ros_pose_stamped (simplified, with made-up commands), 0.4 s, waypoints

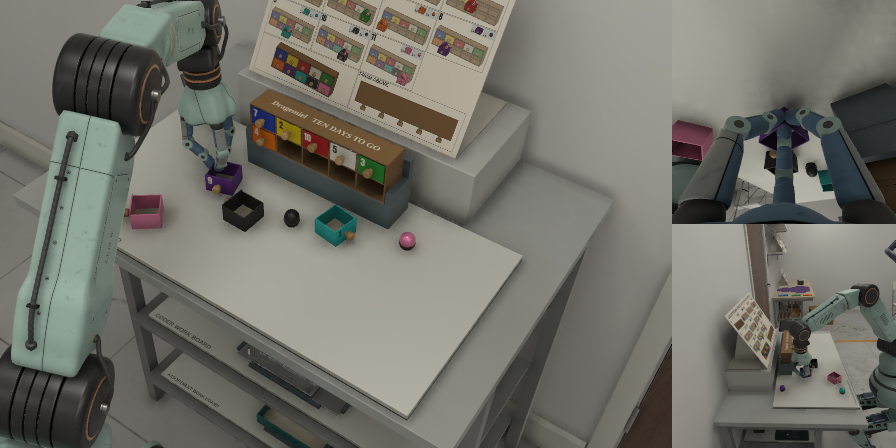R 463 216 841, -5 -14 -99, 61 -79 8, 1, tips 0 -8 146, 7 5 146, -7 4 147. Base. Camera -250 -589 1732, 57 43 -70, 63 -78 3
pose: {position: {x: 0.4633, y: 0.2156, z: 0.8407}, orientation: {x: 0.945, y: 0.318, z: -0.048, w: 0.059}}
gripper: {position: 0.0007}
thumb: {thumb_x: 0.0000, thumb_y: -0.0081, thumb_z: 0.1462}
index: {index_x: 0.0073, index_y: 0.0049, index_z: 0.1462}
middle: {middle_x: -0.0069, middle_y: 0.0044, middle_z: 0.1472}
base: {forward: 0.0000, left: 0.0000, turn_left: 0.000}

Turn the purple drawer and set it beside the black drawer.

gripper: {position: 0.0037}
thumb: {thumb_x: 0.0000, thumb_y: -0.0101, thumb_z: 0.1462}
index: {index_x: 0.0095, index_y: 0.0059, index_z: 0.1461}
middle: {middle_x: -0.0090, middle_y: 0.0055, middle_z: 0.1472}
base: {forward: -0.0002, left: 0.0000, turn_left: 0.000}
